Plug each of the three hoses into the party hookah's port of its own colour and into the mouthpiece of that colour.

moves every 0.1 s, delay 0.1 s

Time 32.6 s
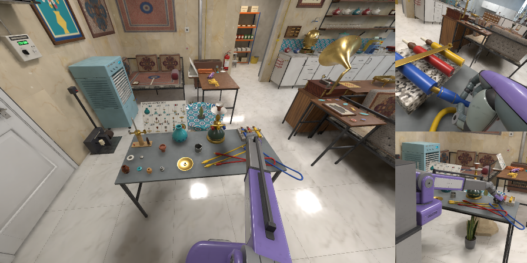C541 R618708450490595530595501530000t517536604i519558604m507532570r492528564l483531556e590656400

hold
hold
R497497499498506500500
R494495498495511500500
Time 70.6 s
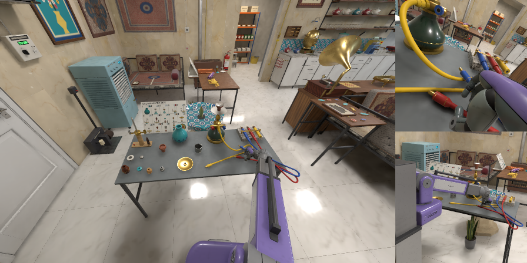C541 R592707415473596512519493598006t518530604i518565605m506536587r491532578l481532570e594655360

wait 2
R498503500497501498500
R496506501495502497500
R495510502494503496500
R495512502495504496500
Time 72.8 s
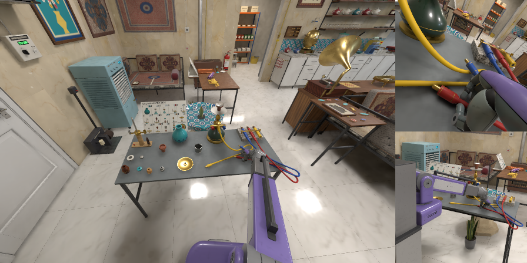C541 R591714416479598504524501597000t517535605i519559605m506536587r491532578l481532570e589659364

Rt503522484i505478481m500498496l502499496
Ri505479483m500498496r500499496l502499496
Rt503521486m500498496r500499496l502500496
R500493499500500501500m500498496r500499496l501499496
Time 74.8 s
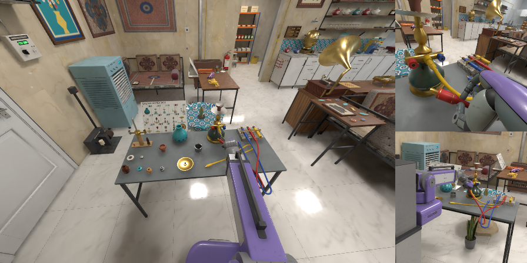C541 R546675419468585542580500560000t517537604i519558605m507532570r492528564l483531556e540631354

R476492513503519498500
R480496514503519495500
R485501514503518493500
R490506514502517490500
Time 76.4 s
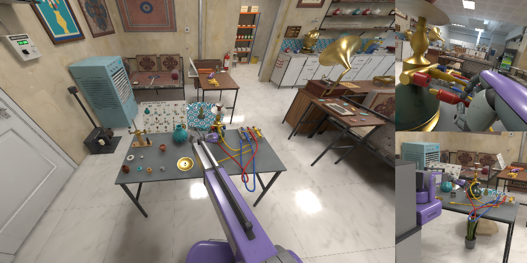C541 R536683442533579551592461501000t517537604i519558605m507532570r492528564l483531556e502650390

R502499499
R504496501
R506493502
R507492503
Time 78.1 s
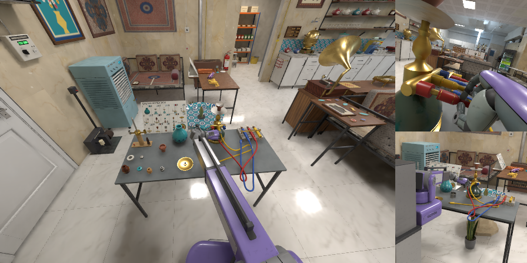C541 R538680447533580550592461501000t517538604i519558605m507532570r492528564l483531556e504648395

R495494501492509499500
R493492501489511499500
R493492502489511499500
R492492504489512499500
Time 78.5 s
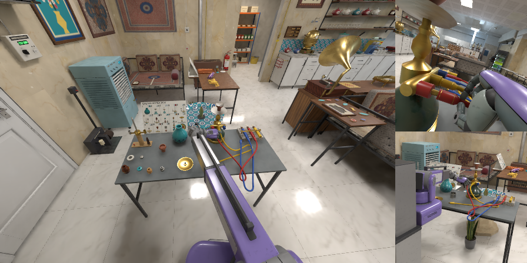C541 R537678446539584538592460495000t517538604i519558605m507532570r492528564l483531556e499644403

R493493505489511499500
R495495506493508500500
R498497507
R499498508499501500500
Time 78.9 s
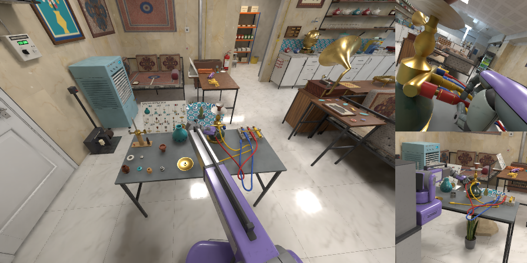C541 R534676447543587523590459488000t517538604i519558605m507532570r492528564l483531556e495642412

R499498508
R499498507
R500498506
R500498506
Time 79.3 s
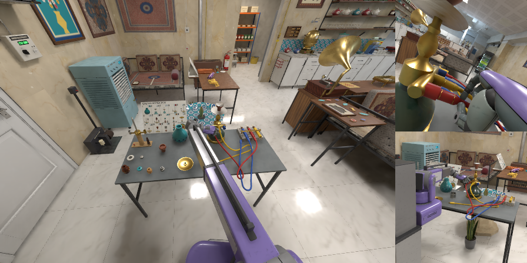C541 R534676449543587523590458488000t516538604i519558605m507532570r492528564l483531556e495642414

hold
R500499503
R500499500
R500499498
R500498497
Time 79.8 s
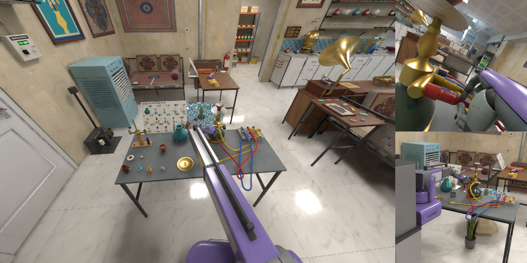C541 R534676449543587523590458488000t516538604i519558605m507532570r492528564l483531556e495642413

R501498497
hold
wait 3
R500498500
R500499501
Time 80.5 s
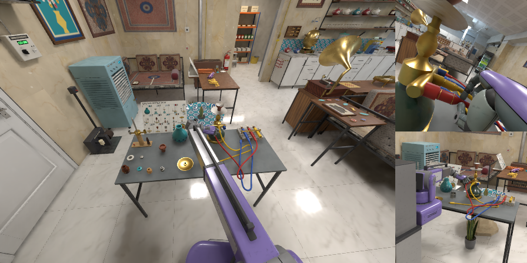C541 R534676448543587523590458489000t517538604i519558605m507532570r492528564l483531556e495642412

Rt503515490i504484487m500500503r500501502l501500503
Rt502503497i501496496m500501507r500500503l501499507
Rt501494500i499506500m500501513r500501509l499501509
Rt501492501i499507500m500503513l499501511
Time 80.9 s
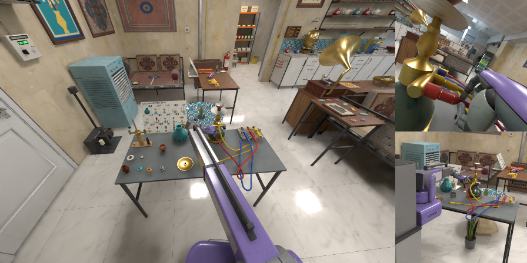C541 R534676448543587523590458488000t516537604i519559605m507533574r492529568l483530560e495642413

Rt502491501i499507500l499502509
Rt501496500i500503500m500503505r499501503
Rt500499500r499501503
R500497499i500499500
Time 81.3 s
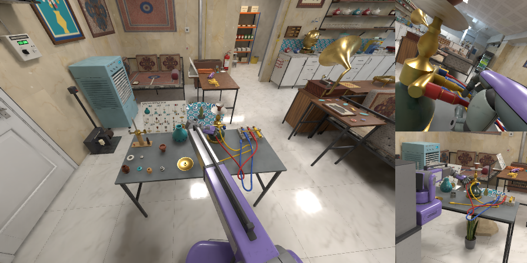C541 R534676449543587523590458488007t518529604i518566605m507536586r492530576l482532569e495642413

R496488496r500501502
R494479493500500501500t500501500l501500501
R505476488500501503500
R521481485499502505500
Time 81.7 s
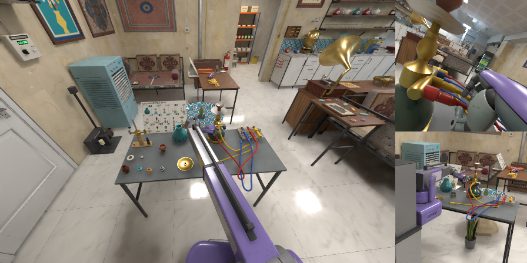C541 R532671447543588523590459488006t518530604i518565605m507536586r491531578l482532570e494636411

R540488483499503508500
R551495482499503510500
R558502483499503511500
R557507486499503510500
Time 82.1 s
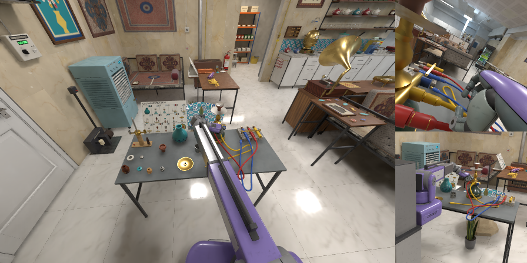C541 R548668441533592520594469486006t518530604i518565605m507536586r491531578l482532571e513629406

R557515493499504510500
R554522499499504510500
R549530506500503509500
R545535510500502508500
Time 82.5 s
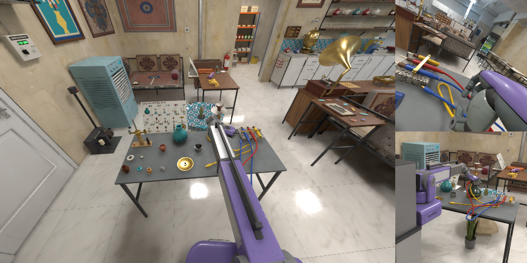C541 R569675439521596517597482481006t518530604i518565605m507536586r491531578l482532571e536632407

R541539513500502508500
R539539514500503508500
R538539514500503507500
R536537514501503507500
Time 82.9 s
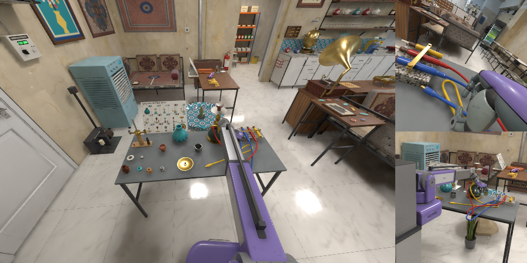C541 R585691444511598516597493478006t518530604i518565605m507536586r491531578l482532571e553643415

R531531511501502506500
R523522508501501504500
R512511504
R505504501500500501500
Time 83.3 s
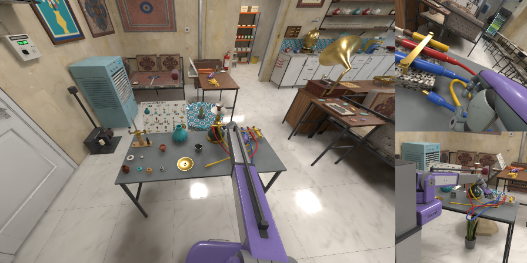C541 R595703449504598517597500475006t518530604i518565605m507536586r491531578l482532571e563650419

hold
hold
hold
hold
R499505503501500500500
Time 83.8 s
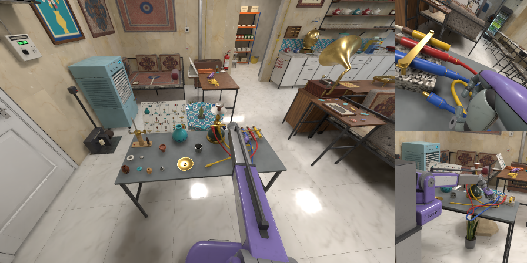C541 R596704449504599517597501475006t518530604i518565605m507536586r491531578l482532571e564650419

R498511507502500499500
R498516508502500499500
R499516507
R500515503501500500500
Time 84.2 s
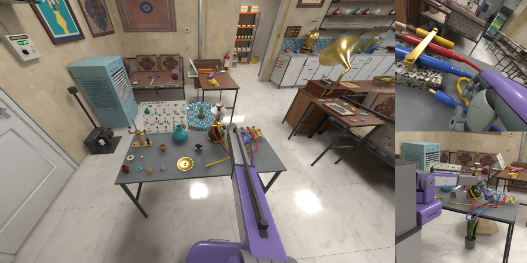C541 R595709452505598519597500475006t518530604i518565605m507536586r491531578l482532571e563656422

R500512501
R500506499
hold
hold
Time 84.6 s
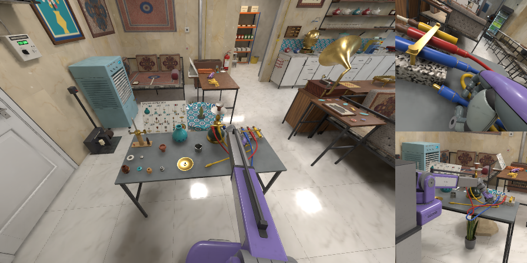C541 R595713453505598519597500475006t518530604i518565605m507536586r491531578l482532571e562659422

Rt500503500i501497500
Rt500504500i501495500
Rt500504500
Rt500503500i500495499
Ri501495499
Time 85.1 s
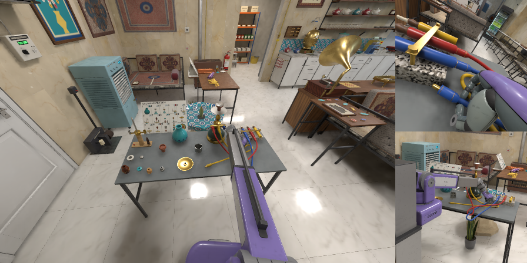C541 R595713453505598519597500475000t518534604i519560605m507536586r491531578l482532571e562659422

Rt500502500i501495499
Rt500503500i501495498
Rt500504499i501494497
Rt500501499i500498498
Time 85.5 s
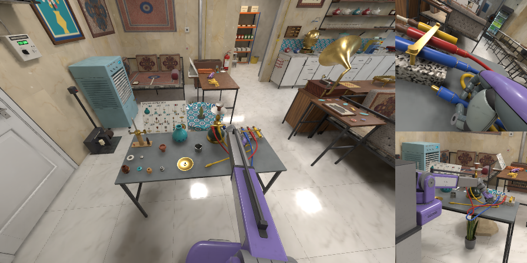C541 R595713453505598519597500475000t518535605i519559605m507536586r491531578l482532571e562659422

Rt501508495i502490493m500499498r500500497l501500498
Rt501517490i503483487m500498496r500499496l501499496
Rt502522485i504478482m500498496r500499496l502499496
Rm500498496r500499496l502499496
